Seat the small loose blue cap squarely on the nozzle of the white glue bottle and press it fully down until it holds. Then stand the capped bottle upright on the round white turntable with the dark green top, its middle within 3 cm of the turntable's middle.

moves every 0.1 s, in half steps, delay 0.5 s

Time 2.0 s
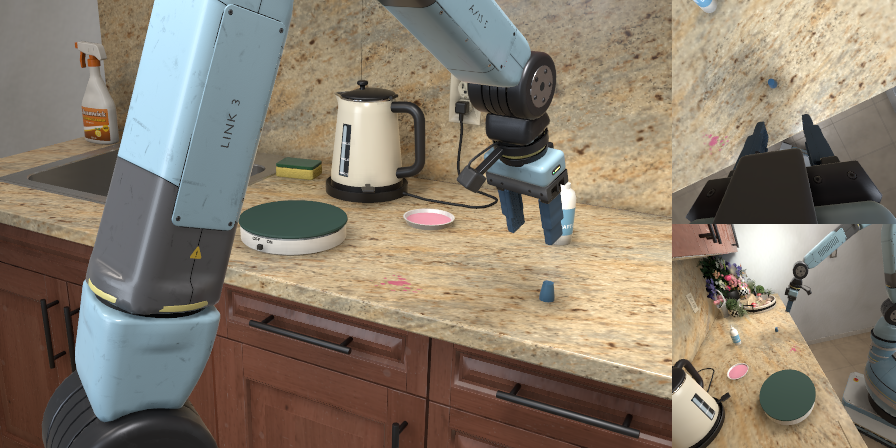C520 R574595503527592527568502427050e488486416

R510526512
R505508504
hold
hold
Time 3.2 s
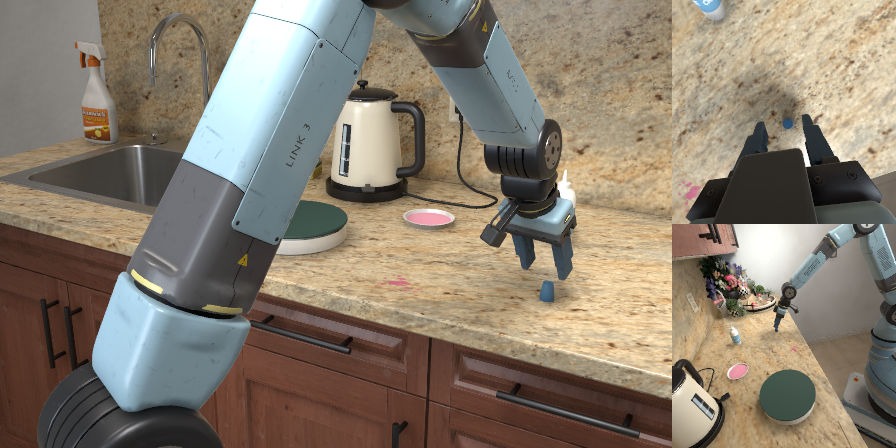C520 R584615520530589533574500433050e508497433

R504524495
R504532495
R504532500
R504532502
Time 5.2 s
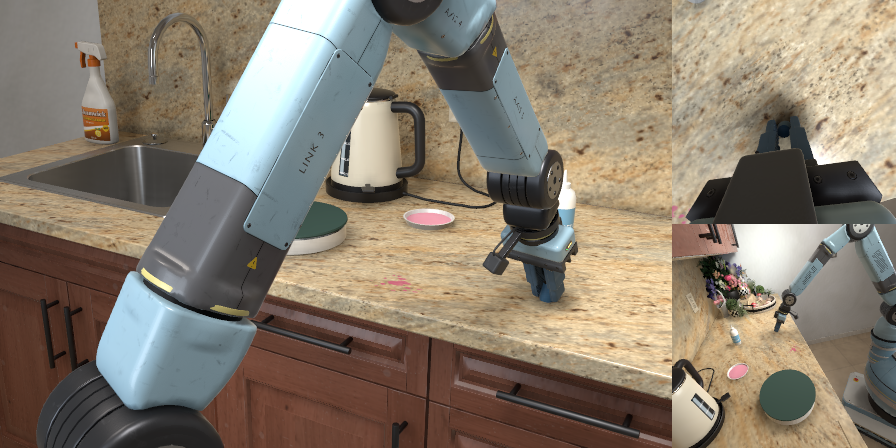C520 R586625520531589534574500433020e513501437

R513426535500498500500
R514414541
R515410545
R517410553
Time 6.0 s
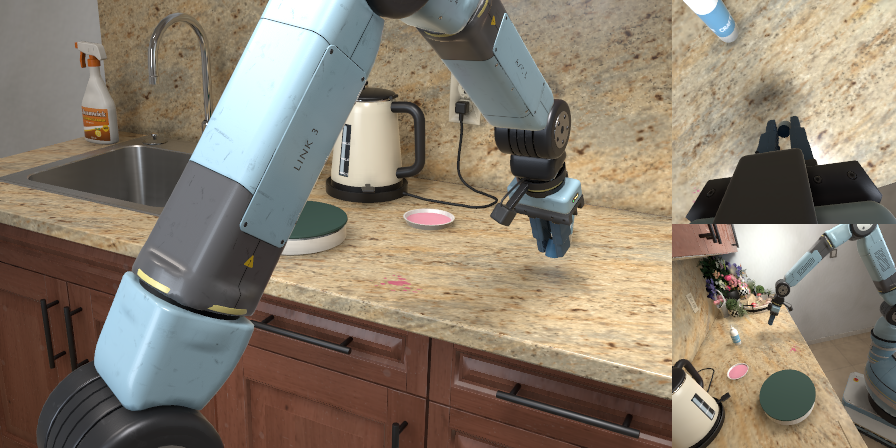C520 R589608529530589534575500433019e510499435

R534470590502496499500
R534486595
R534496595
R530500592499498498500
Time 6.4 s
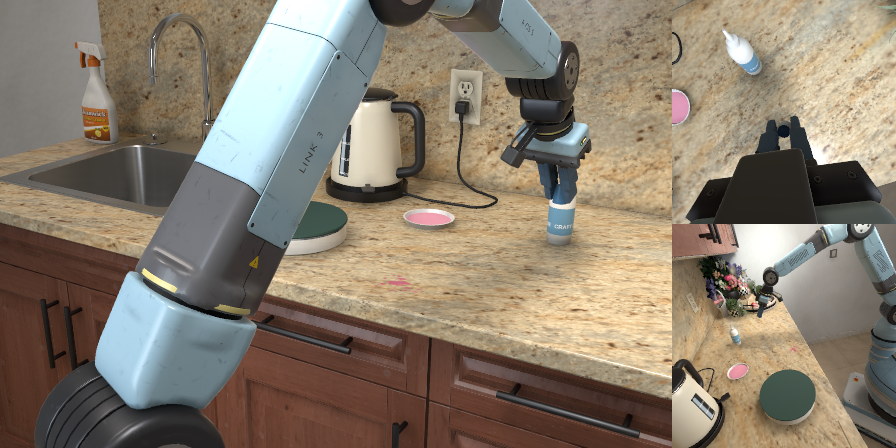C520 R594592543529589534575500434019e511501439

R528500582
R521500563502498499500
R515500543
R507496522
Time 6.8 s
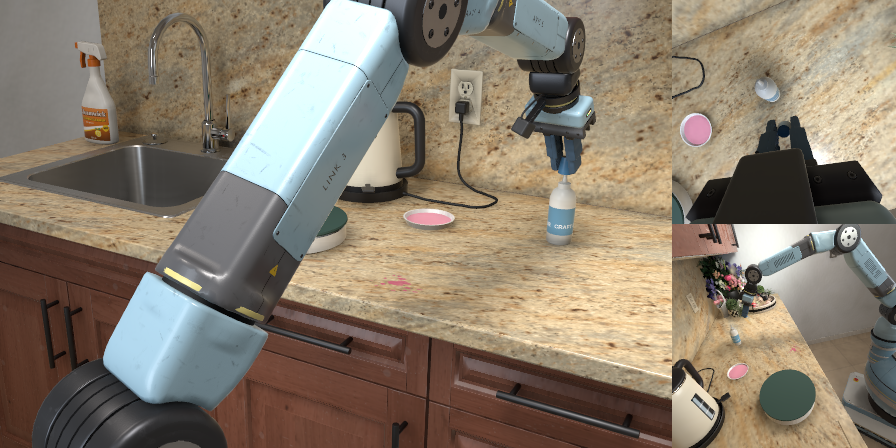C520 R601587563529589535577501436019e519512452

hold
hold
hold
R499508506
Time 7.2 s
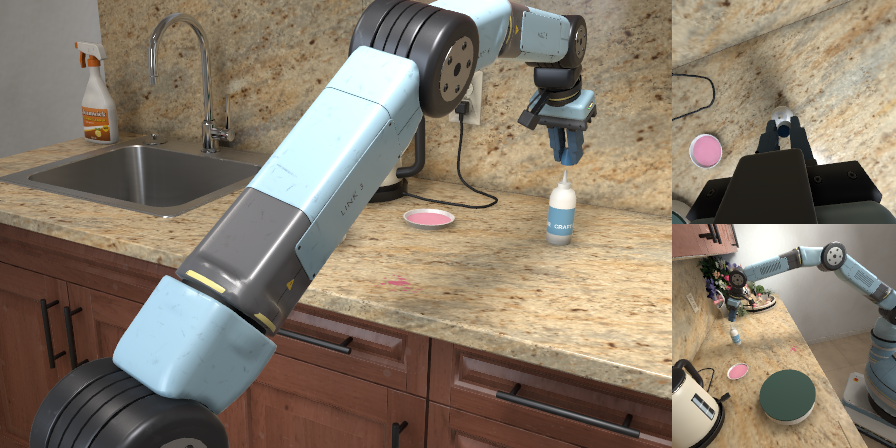C520 R607587579528589535578500437019e525528467

R499520510
R498528508
R498526501
R497526499
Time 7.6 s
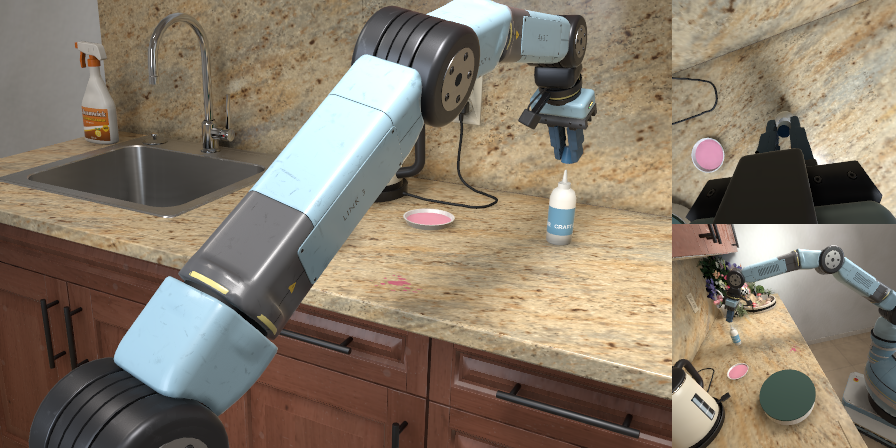C520 R607587581529589536578500437019e526531470

R499526498
R499522498
R499520498
R497522499
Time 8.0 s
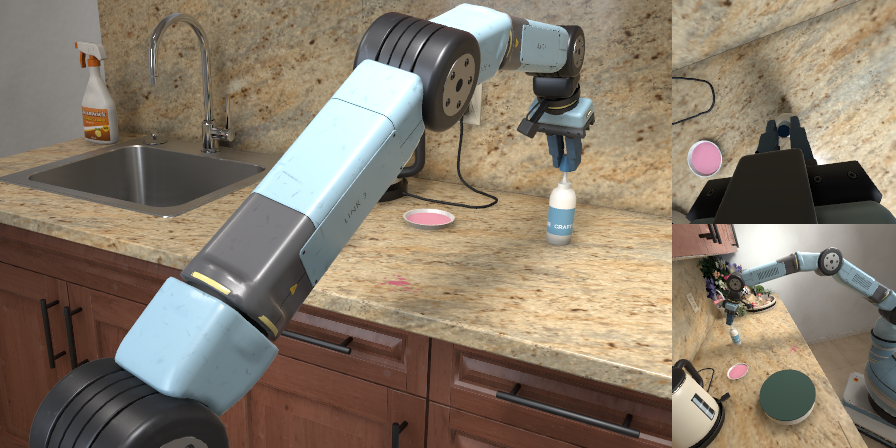C520 R607592582529589536578500437019e527533471

R500528500
R499530498
hold
hold
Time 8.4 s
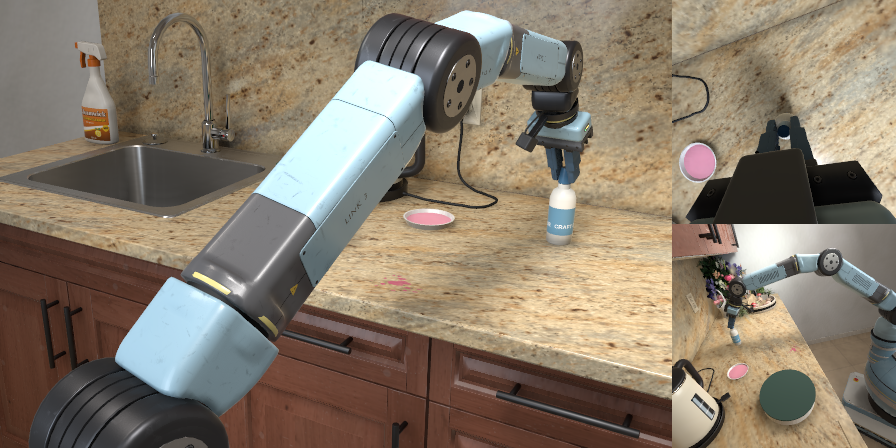C520 R607597582529589536578500437019e527533471

hold
R499520498
R499510498
R499500498
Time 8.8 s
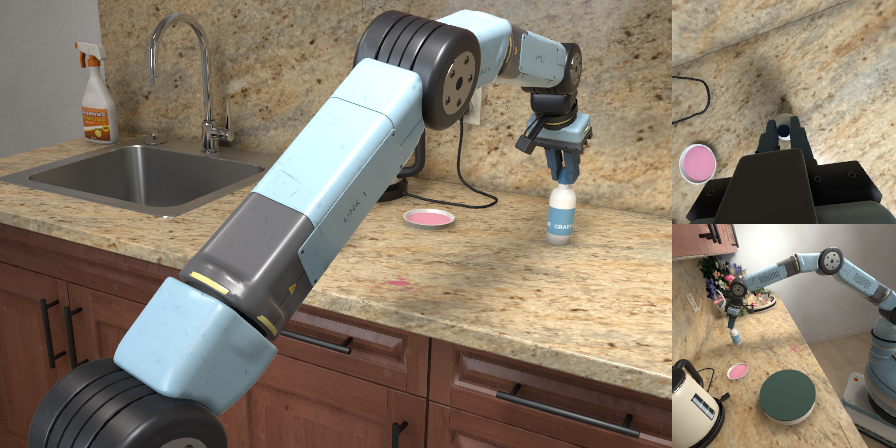C520 R607597582530588537578500437020e527532470

R499490498
hold
R498490501
hold
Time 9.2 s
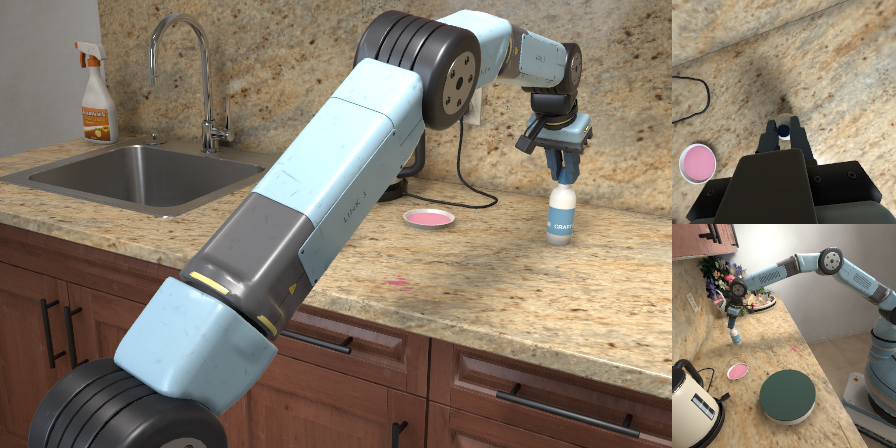C520 R607597582529588537578500437020e527532470

hold
hold
hold
R497494499
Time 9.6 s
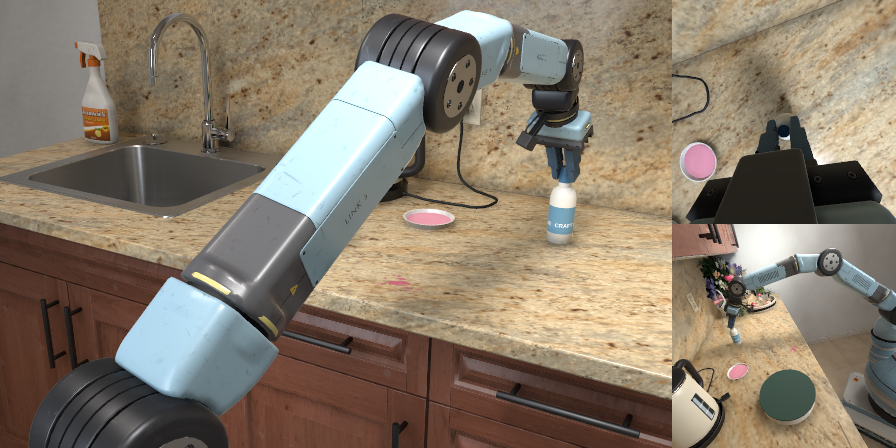C520 R607597582528589535578500437020e527533471

R497492499
hold
hold
hold
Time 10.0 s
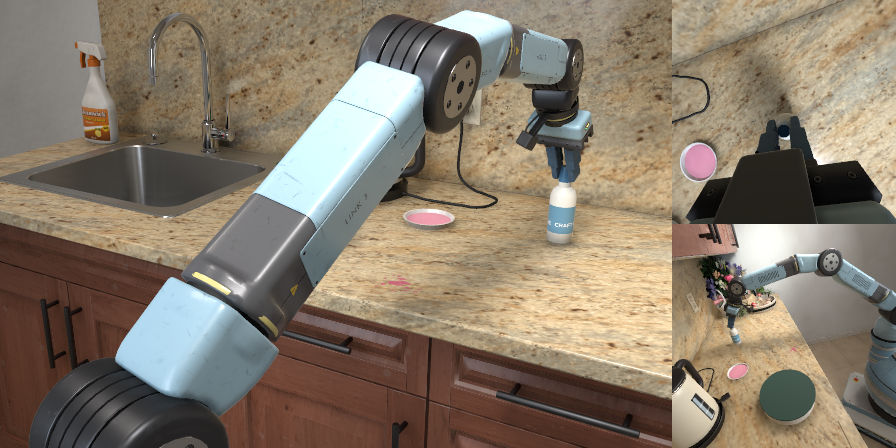C520 R608597582529589536578500437020e527533471

R499502498500500500505
R499506498500500500540
R498504501
R497498499
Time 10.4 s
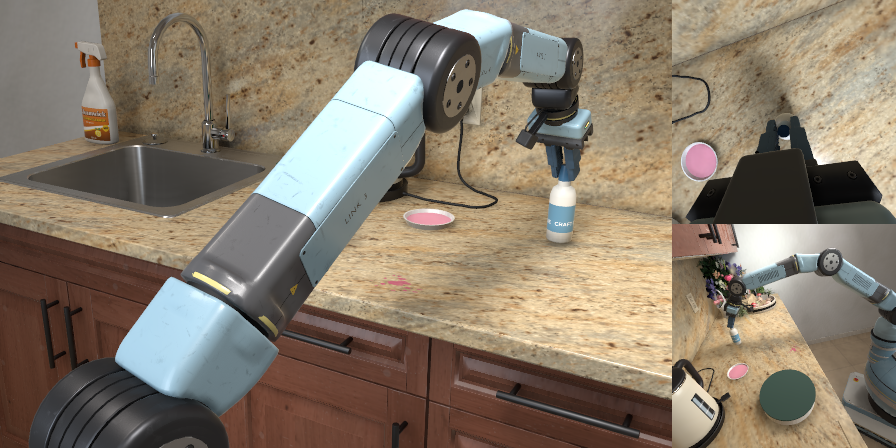C520 R607596582529589536578500437020e527533471

hold
hold
hold
hold
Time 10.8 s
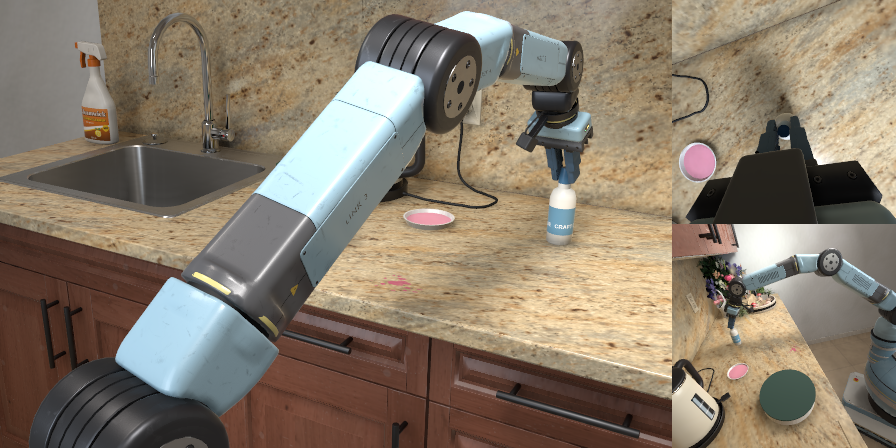C520 R607597582528589536578500437020e527533471

hold
hold
hold
R500498500
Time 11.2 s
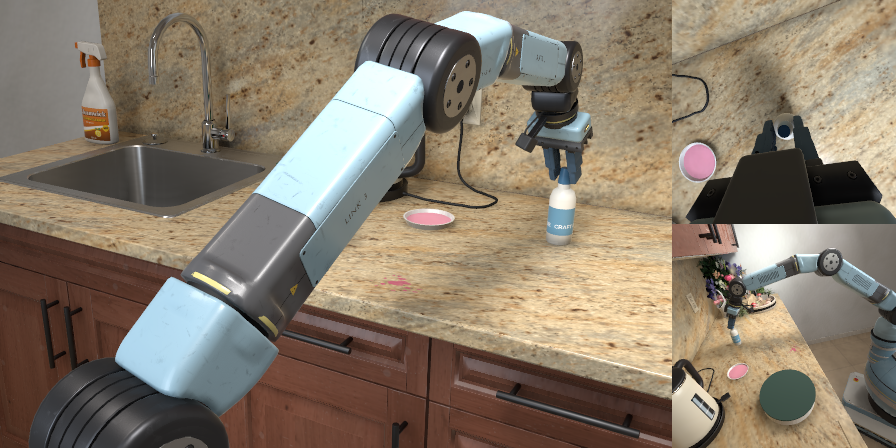C520 R607597582529589536578500437032e527533471

R500508500
R500520500
R499532503
R499538503
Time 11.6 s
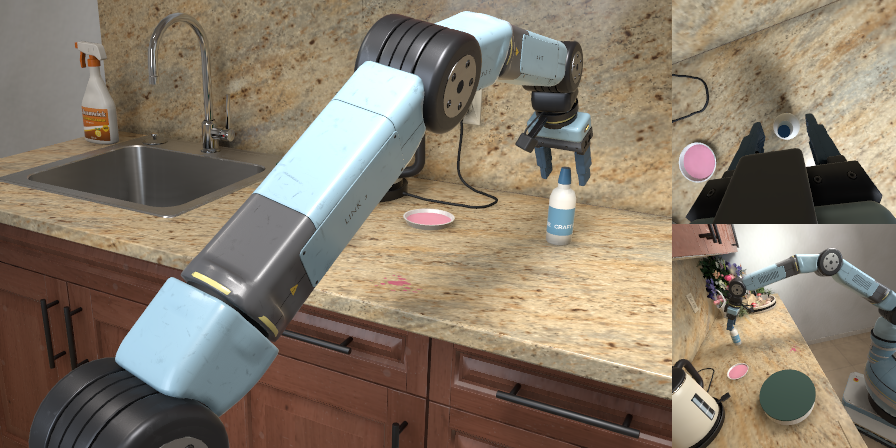C520 R607598582528589536578500437060e527533471

R501536502
R500526500
R500514500
hold
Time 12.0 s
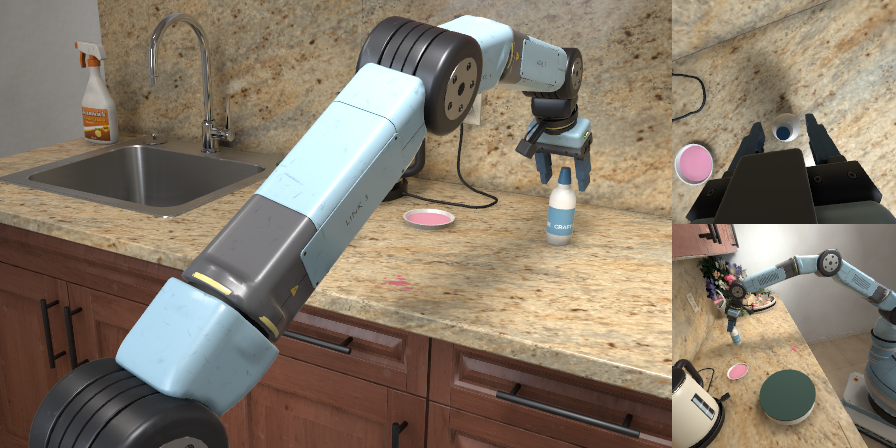C520 R608601582528589536578500437060e527534471

hold
R497496499500500500495
hold
hold
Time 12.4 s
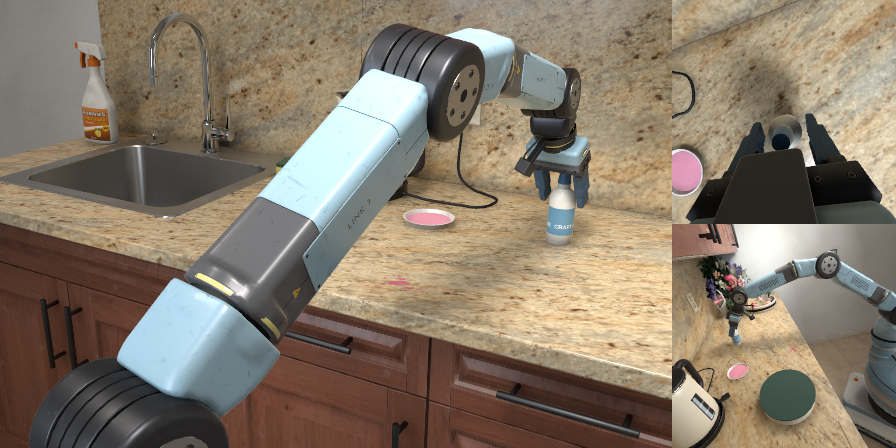C520 R608609583528589535578500437060e528536472

R500496500500500500495
hold
R499496498500500500495
hold
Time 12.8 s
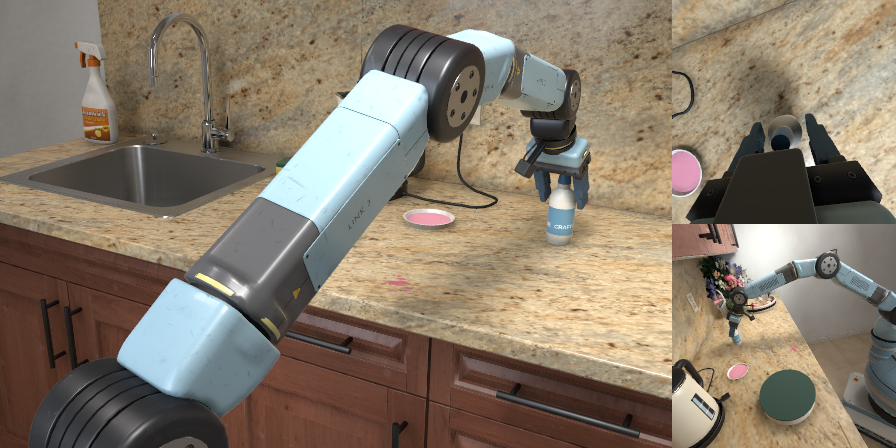C520 R608609583528589535578500437055e528536472

R497496499500500500495
hold
hold
R500496500
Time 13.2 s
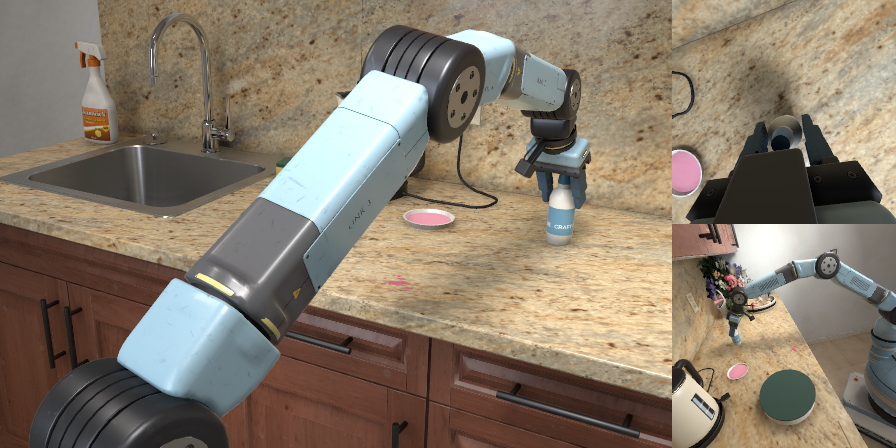C520 R608609583528589535578500437046e528536473

R500496500500500500505
hold
hold
hold
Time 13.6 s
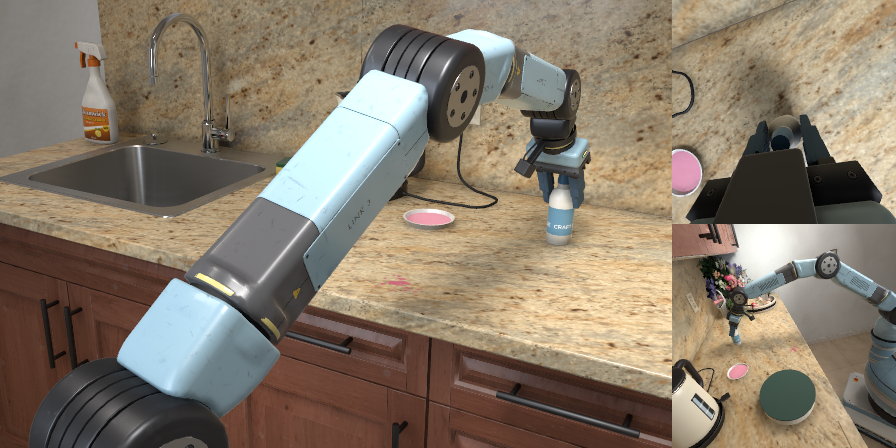C520 R608609583528589535578500437044e528536472

hold
R497498499
hold
hold
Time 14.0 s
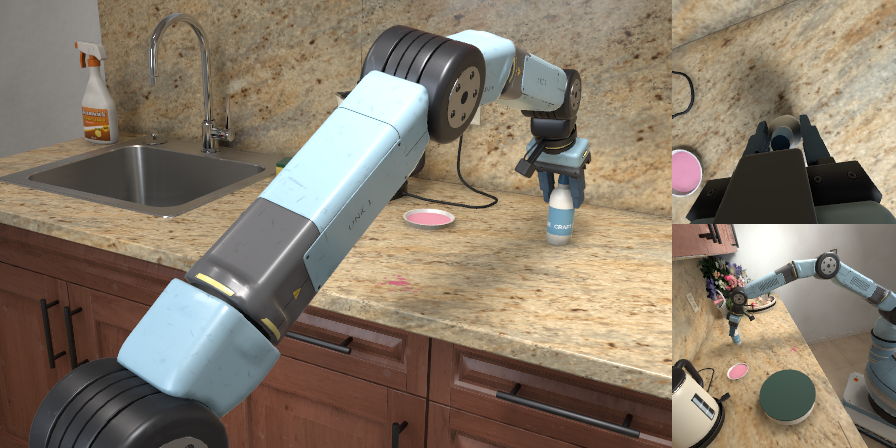C520 R608609583528589535578500437044e529537473

R494480499
R488460500
R475434502
R459424502500498500500
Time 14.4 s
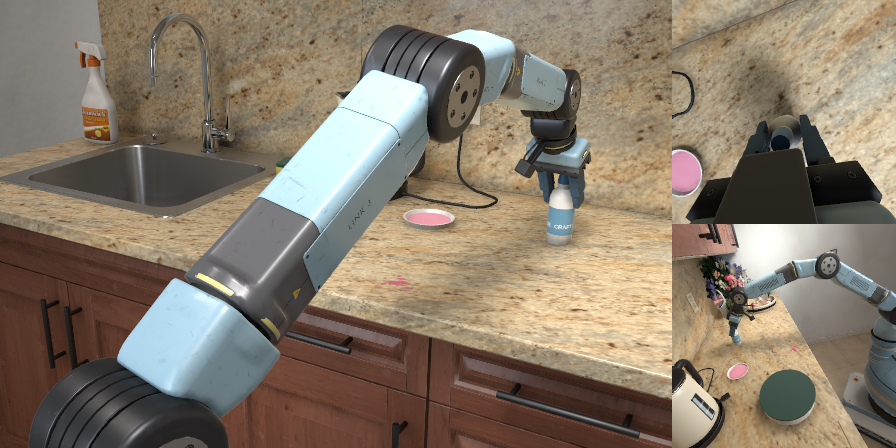C520 R608609583528589535578500437044e528536472

R434426504502494499500
R413444505500488500500
R400464507500486500500
R394482505500484500500
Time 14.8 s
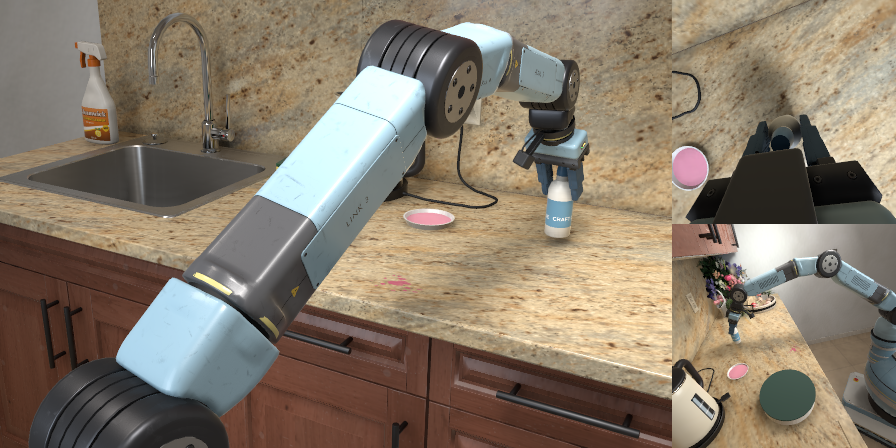C520 R606604583528589535578500437044e527535472

R390492506500484500500
R390496506498486501500
R391496508498486501500
R391496508500486500500
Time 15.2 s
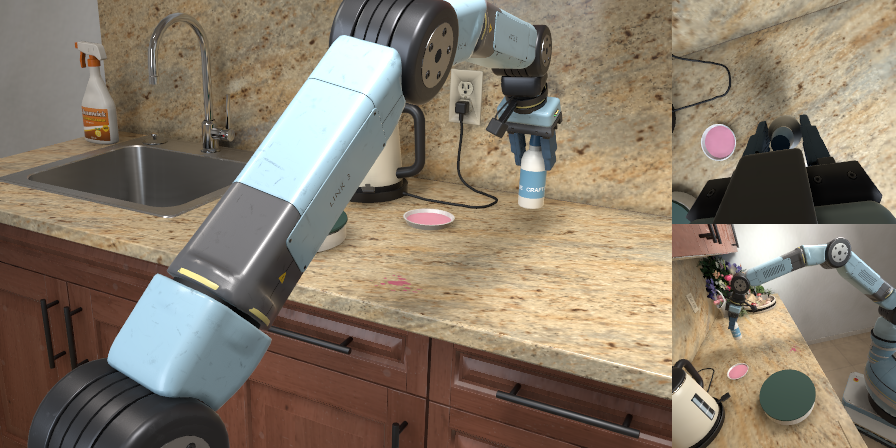C520 R591590584526589537581500442044e520525469

R393496507500486500500
R391496508500484500500
R391496508500484500500
R390496506500486500500
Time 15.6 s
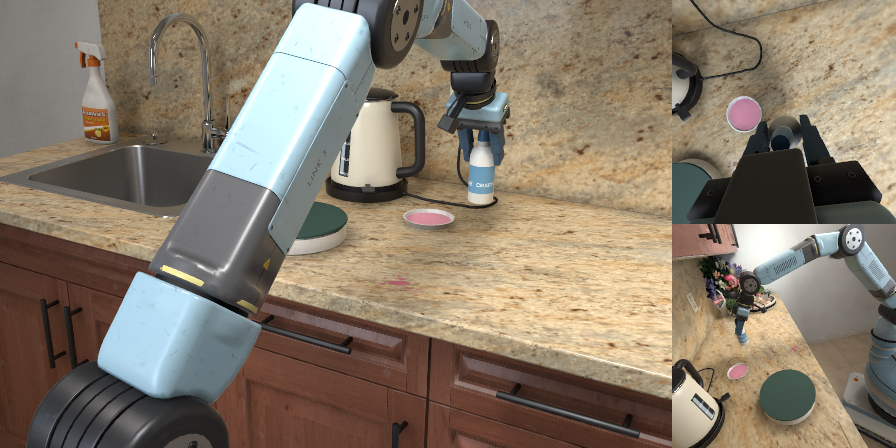C520 R568590585522589540587500451044e510514464

R392496505500486500500
R392496505500486500500
R393496507500486500500
R391496508500486500500e475490497
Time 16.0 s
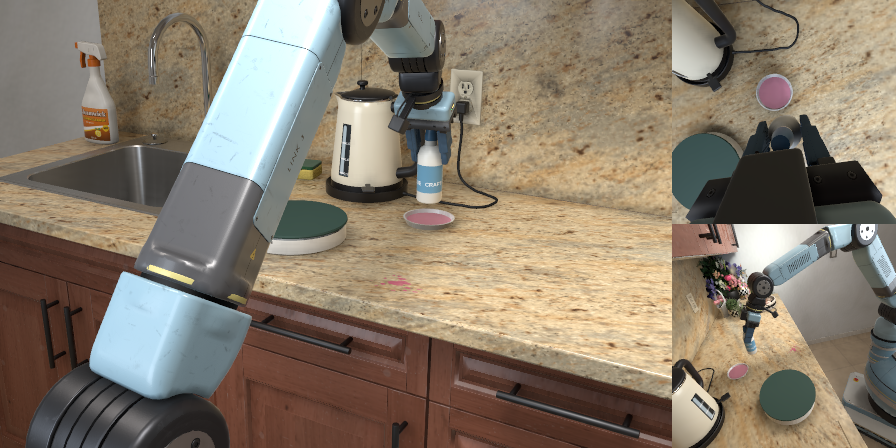C520 R545590587518589542592500461044e501508461

R391498508498486501500e475492497
R393502507499486503500
R397510506500486500500
R411518505500488500500
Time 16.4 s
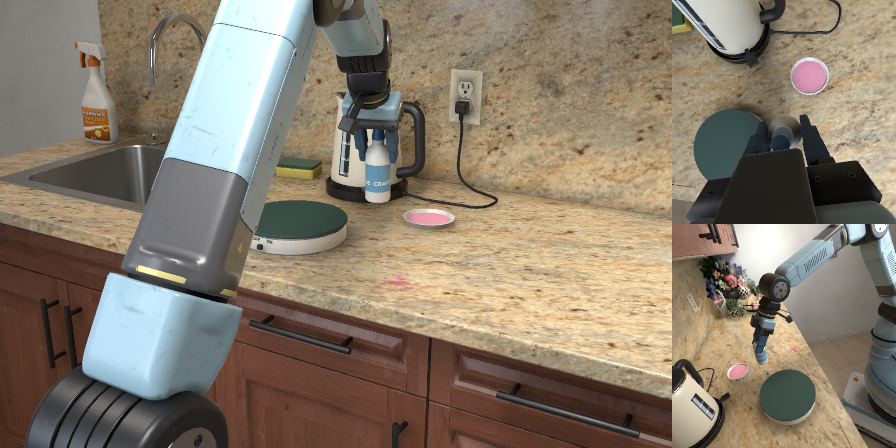C520 R521590588513589544596500471044e492503459

R431524503
R459520502
R481512500
R494502499
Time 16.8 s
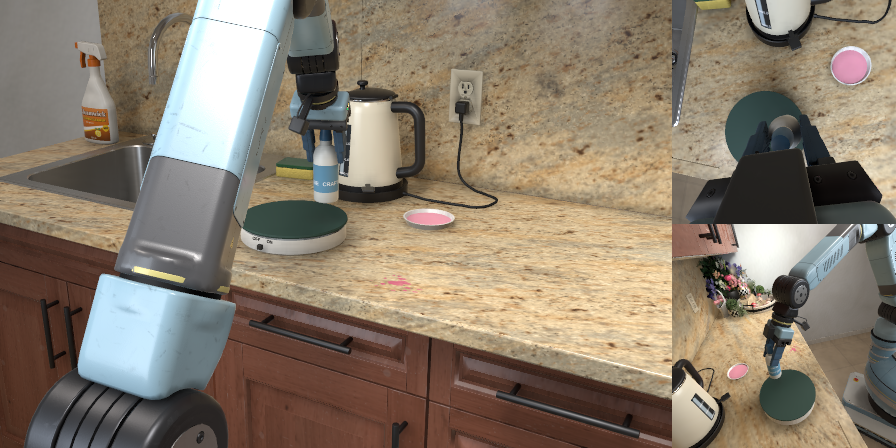C520 R498590590508589545598500481044e486501459

hold
hold
hold
hold
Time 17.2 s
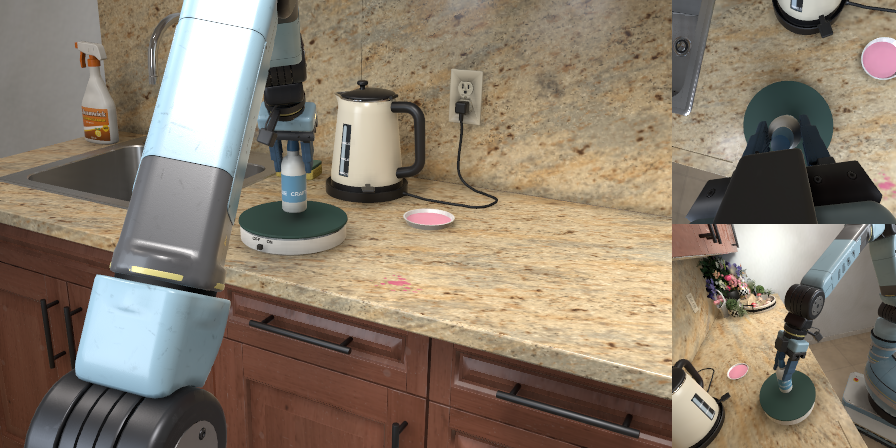C520 R485595590506589545599500485044e481501461

R500504500
R500512500
R500514500
R499508498
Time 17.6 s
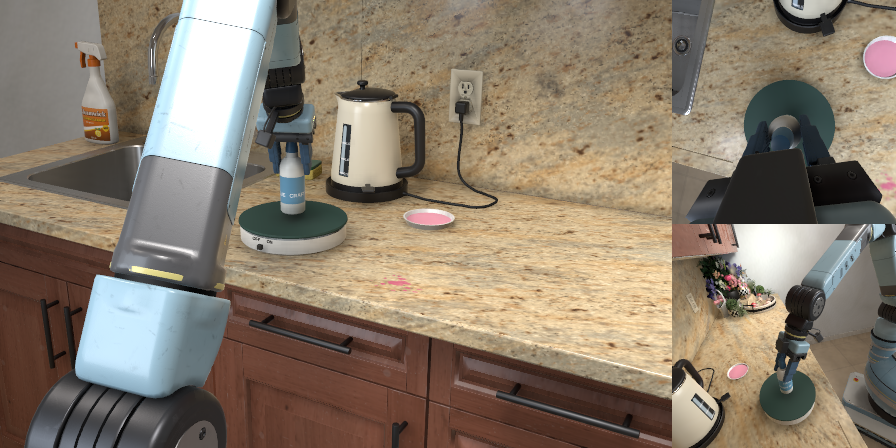C520 R485596590506589545599500485044e481501461

R497504499
hold
hold
hold
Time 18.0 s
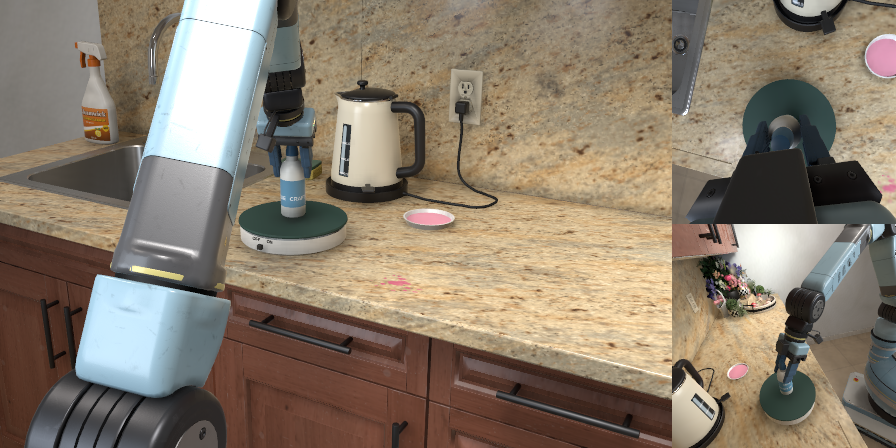C520 R485598590506589545599500485044e481502462

R500500500500500500516
hold
hold
hold
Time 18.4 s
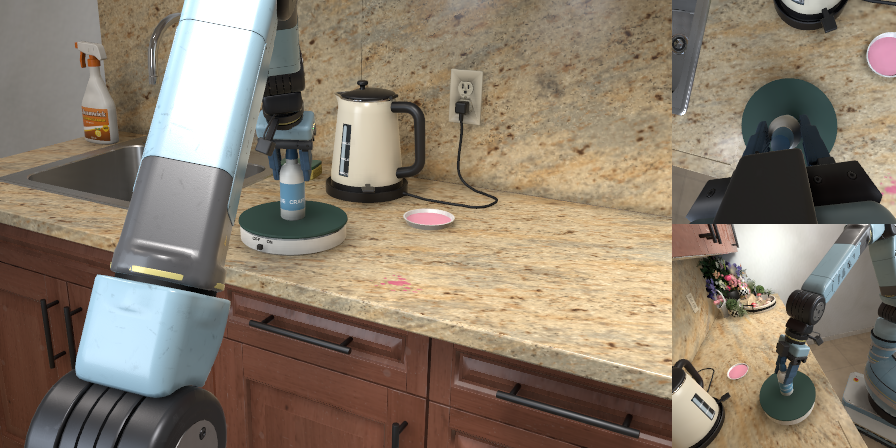C520 R485599590506589545599500485044e481502462

hold
hold
R500490496500500500534
R498476489
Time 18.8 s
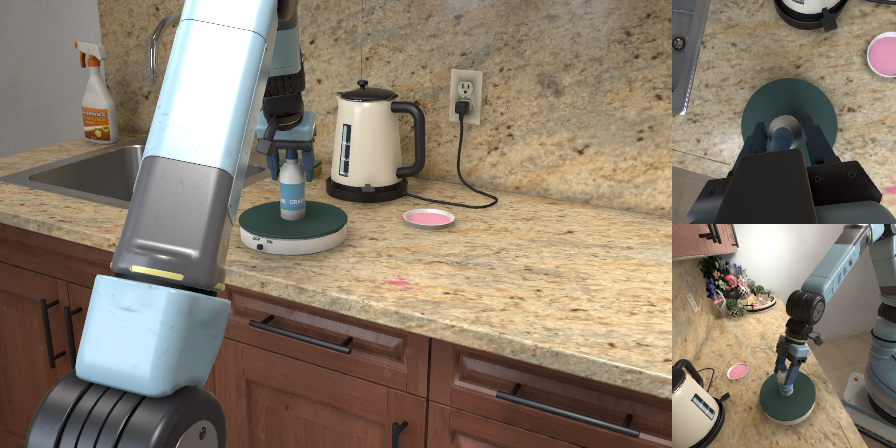C520 R485599590506589545599500485056e481502462

R496456479
R493438471
R493422462
R493414459
R495414458
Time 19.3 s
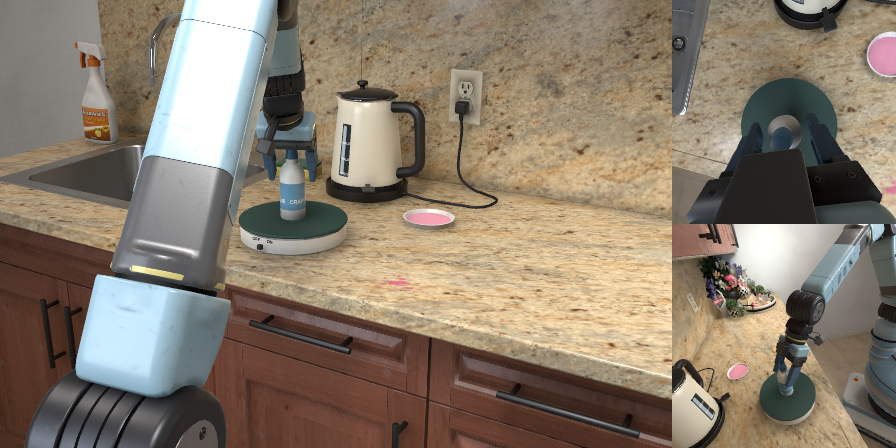C520 R485599590506589545599500485069e481502462

R491420460500500500500
R493432467
R497450476
R499470487
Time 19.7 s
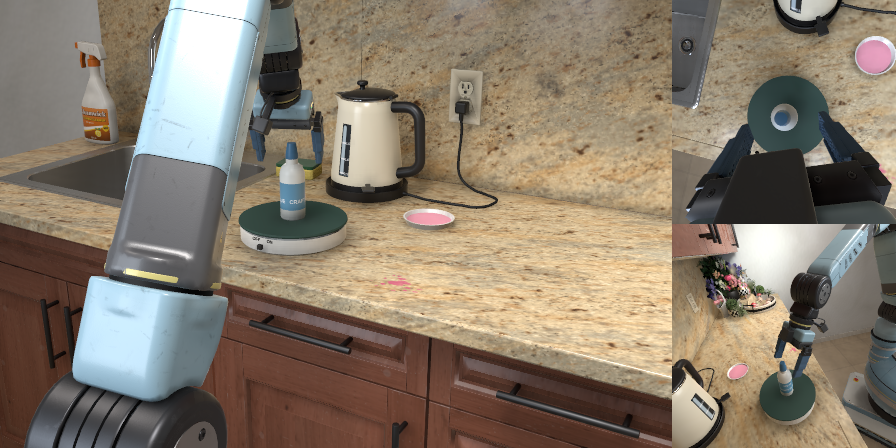C520 R484587584506589545599500485094e479496454

hold
hold
R498498501
hold
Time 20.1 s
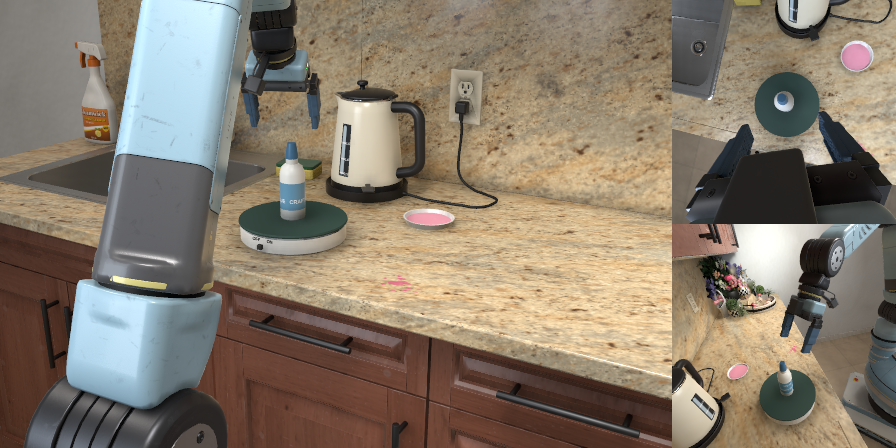C520 R483570576506589545599500485094e476490442

hold
hold
hold
hold
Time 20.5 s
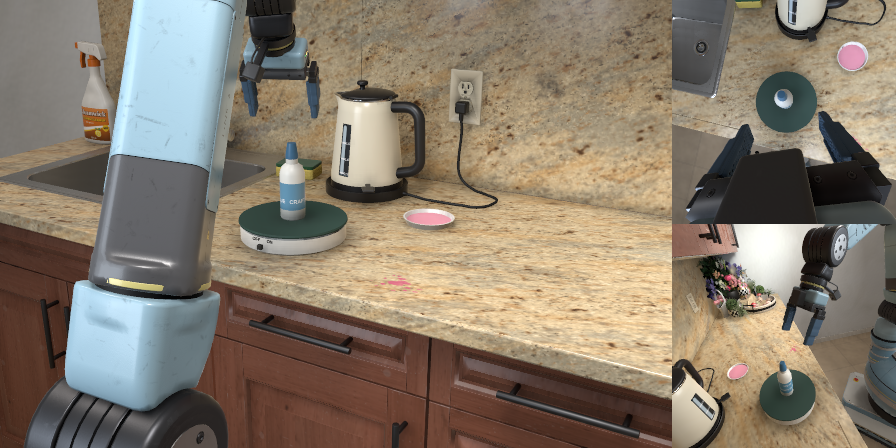C520 R483566574506589545599500485094e475489440

hold
hold
hold
hold
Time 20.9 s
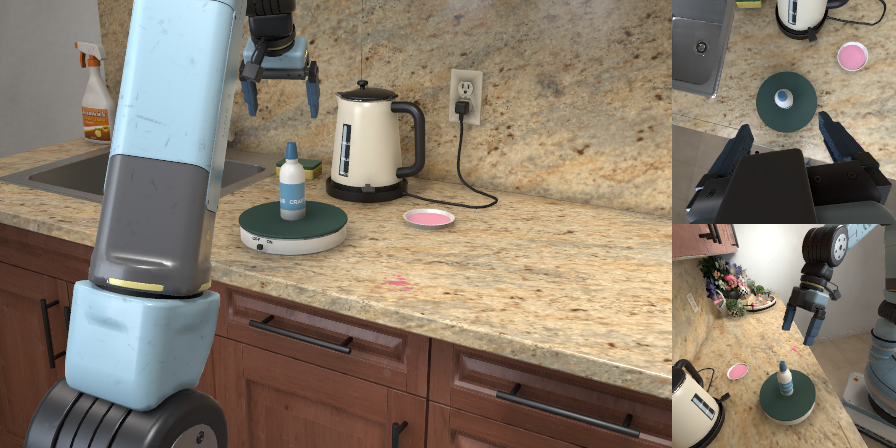C520 R483566574506589545599500485094e475489440

hold
hold
hold
hold
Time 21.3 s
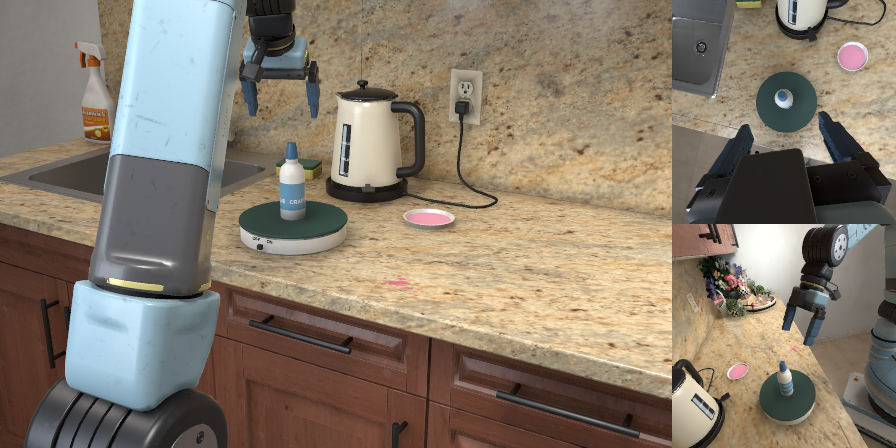C520 R483566574506589545599500485094e475489440

done
